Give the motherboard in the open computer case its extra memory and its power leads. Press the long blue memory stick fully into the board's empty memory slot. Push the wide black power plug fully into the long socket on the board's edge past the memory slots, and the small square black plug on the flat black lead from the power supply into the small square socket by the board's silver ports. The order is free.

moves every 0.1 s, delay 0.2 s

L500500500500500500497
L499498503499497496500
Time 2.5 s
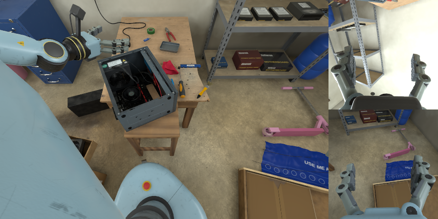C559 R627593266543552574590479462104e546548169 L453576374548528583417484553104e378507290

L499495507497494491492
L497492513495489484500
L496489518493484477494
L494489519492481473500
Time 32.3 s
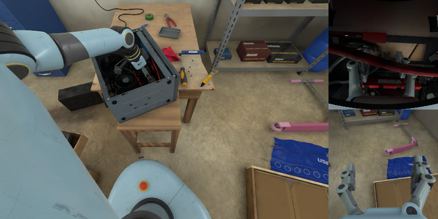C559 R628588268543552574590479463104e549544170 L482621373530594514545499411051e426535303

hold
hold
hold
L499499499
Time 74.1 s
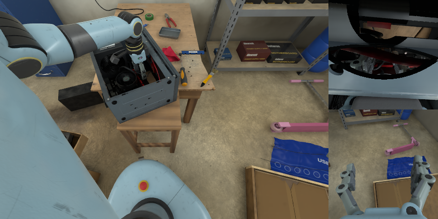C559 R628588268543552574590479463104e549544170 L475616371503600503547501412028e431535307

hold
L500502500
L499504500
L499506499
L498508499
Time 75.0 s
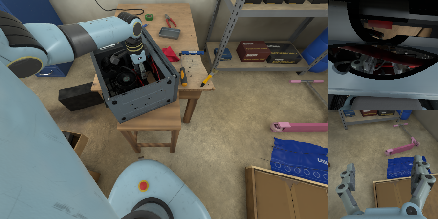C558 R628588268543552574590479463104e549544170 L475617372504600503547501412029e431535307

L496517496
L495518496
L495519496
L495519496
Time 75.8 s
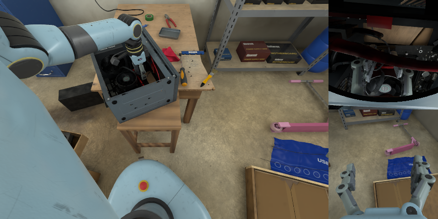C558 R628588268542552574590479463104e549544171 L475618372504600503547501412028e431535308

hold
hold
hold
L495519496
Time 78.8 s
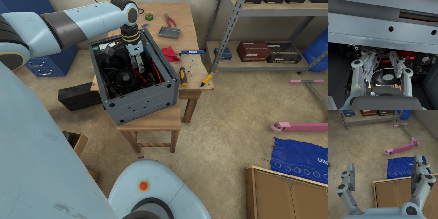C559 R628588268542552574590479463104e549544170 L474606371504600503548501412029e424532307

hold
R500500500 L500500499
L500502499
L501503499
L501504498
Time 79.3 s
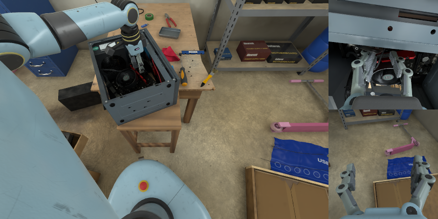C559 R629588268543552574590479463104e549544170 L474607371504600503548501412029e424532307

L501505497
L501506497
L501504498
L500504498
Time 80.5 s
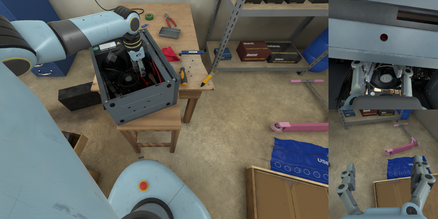C559 R629588268543552574590479463104e549544170 L475613370504600504548501412029e427534306

hold
hold
hold
L499500499
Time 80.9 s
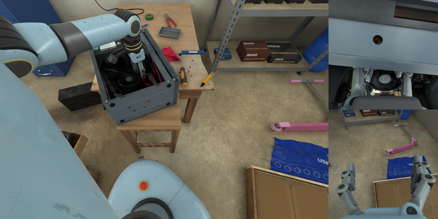C559 R629588268543552574590479463104e549544170 L475614369505600504548501412029e427534305

L499498498
L499496498
L498494499
L498494499
L498494499
L498494498
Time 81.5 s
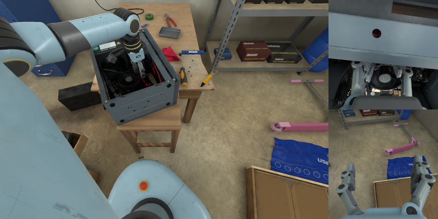C559 R629588268543552574590479463104e549544170 L475612369505600504548501412029e426534305

L498494498
L497495498
L497495498
L496495499
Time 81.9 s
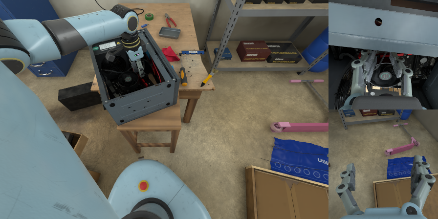C559 R628588268543552574590479463104e549544170 L474610368505600504548501412028e423533305

L496495499
L497495498
L498494499
L499494500
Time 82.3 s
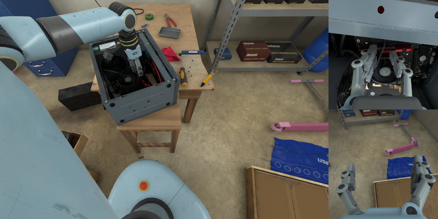C559 R628588268543552574590479463104e549544170 L472608368505600504548501412028e421532305

L499494500
L499494499
L499494499
L499495499
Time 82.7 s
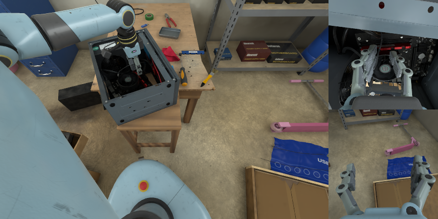C559 R629588268543552574590479463104e549544170 L472606368505600504548501412028e419531306

L500494500
L500494500
L500494500
L499495500
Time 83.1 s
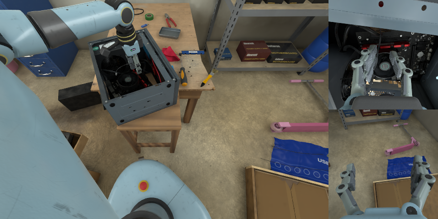C559 R628588268543552574590479463104e549544170 L472604367505600504548501412028e418530306

L499496500
hold
hold
hold
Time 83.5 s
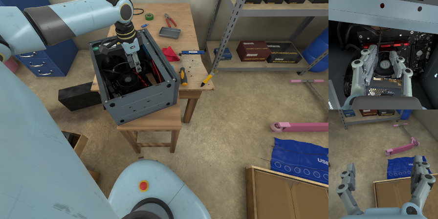C559 R628588268543552574590479463104e549544170 L472602367505600504548501412028e417529307

hold
hold
L498499499
L496499497499500500500
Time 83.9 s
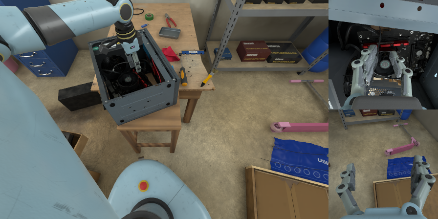C559 R628588268543552574590479463104e549544170 L472602367505600504548501412028e417529307

L492498496497501500500
L490498495496501500500
L488498495496501501500
L489498495496500501500
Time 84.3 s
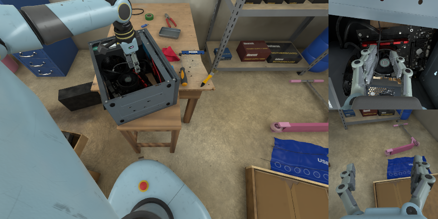C559 R629588268543552574590479463104e549544170 L470602366505600501547498412028e415528307

L489497496496500500500
L489498495496501500500
L491499496
L494499497498500500500
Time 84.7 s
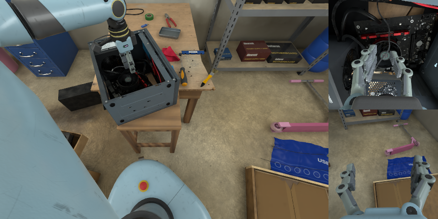C559 R628588268543552574590479463104e549544170 L464601364505600495547493412028e411525309

hold
hold
hold
hold
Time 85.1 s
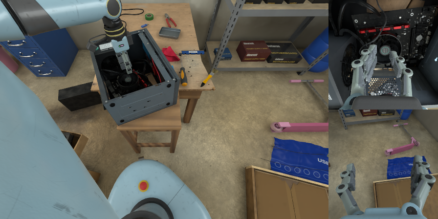C559 R629588268543552574590479463104e549544170 L463601363505600493547491412028e410524309

hold
hold
hold
hold
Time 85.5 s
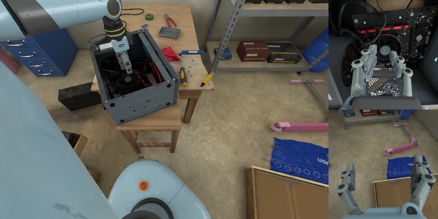C559 R629588268543552574590479463104e549544170 L463601363505600493547491412028e410524309

L495497500500501503500
L489494501501502507500
L484491502501502510500
L479491502501503513500
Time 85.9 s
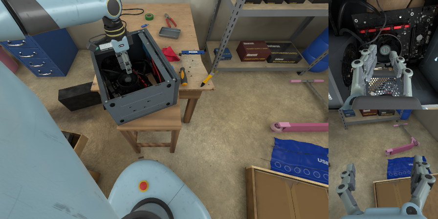C559 R629588268543552574590479463104e549544170 L461600363502600493546493411028e410523309

L477493501501503515500
L477496500500502515497
L476498500498501515497
L476500501498501515500
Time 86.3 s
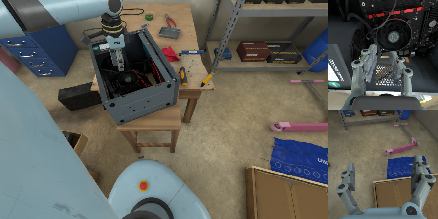C559 R629588268543552574590479463104e549544170 L453597364483598495543503410028e411524310

L481501500498501513500
L487500499499501509500
L493500499500500505500
L497500500500500502500
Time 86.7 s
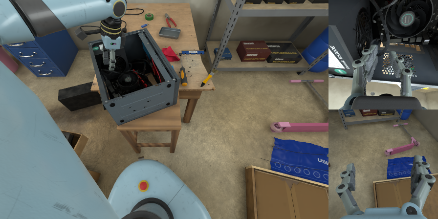C559 R629588268543552574590479463104e549544170 L444597364465593492541508409025e414526309

L500500500
hold
L500500500500501500500
L499501500500505499500
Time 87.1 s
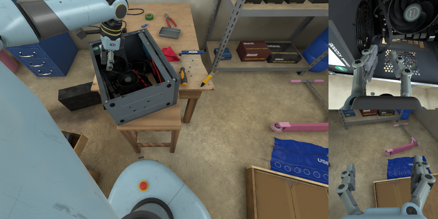C559 R629588268543552574590479463104e549544170 L443597364462592492540509409025e415527309

L499502499499510498500
L498502498498516498500
L498503498498520497497
L498504499498522496500
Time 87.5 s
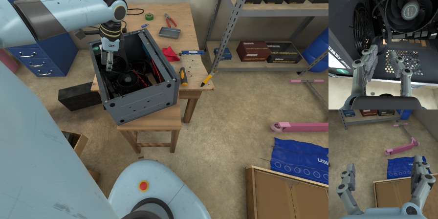C559 R628588268543552574590479463104e549544170 L442598364463593496528507404025e413526308

L498504499497523496500
L497504498497523497500
L497504498498522497500
L497507499498519496500
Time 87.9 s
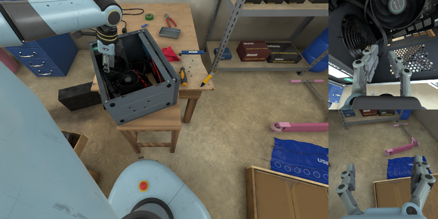C559 R629588268543552574590479463104e549544170 L441600363468595505491502400022e407524306

L497509500498515496500
L496510500499508497500
L497508500
L499504500
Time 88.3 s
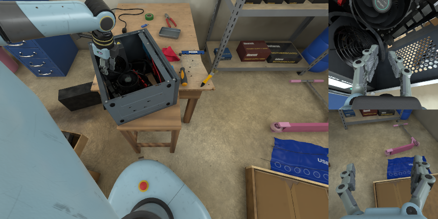C559 R629588268543552574590479463104e549544170 L440603363474596508474501403022e403522304

hold
L500500500
hold
L500500500500500500489
hold
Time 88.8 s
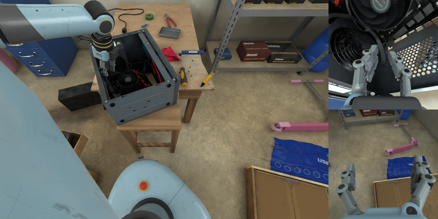C559 R629588268543552574590479463104e549544170 L440604363474596508474501403022e404522304

hold
hold
L500499500500500500489
hold
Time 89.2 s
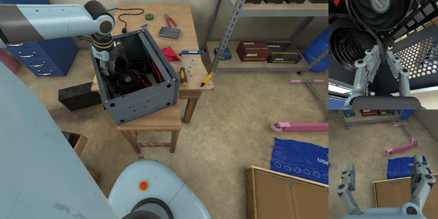C559 R629588268543552574590479463104e549544170 L440604363474596508474501404009e404522304

hold
hold
hold
hold
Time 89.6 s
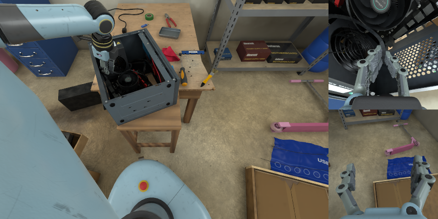C559 R628588268543552574590479463104e549544170 L440604363474596508474501404000e404522304

hold
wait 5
L501496501500497502500
L503492502501492505500
L506487502501487507500
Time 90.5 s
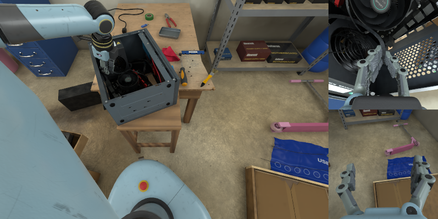C559 R628588268543552574590479463104e549544170 L440604363473596507475501403000e404522304

L507485502501483508500
L507488502500480507500
L507492501499478505500
L507494500499478504500
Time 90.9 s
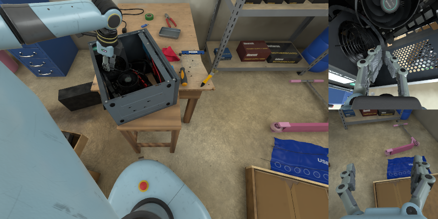C559 R629588268543552574590479463104e549544170 L442599364463593503494501400000e412527306

L507494500499478504500
L508494499499478504500
L508494500499479504500
L506495500499483503500
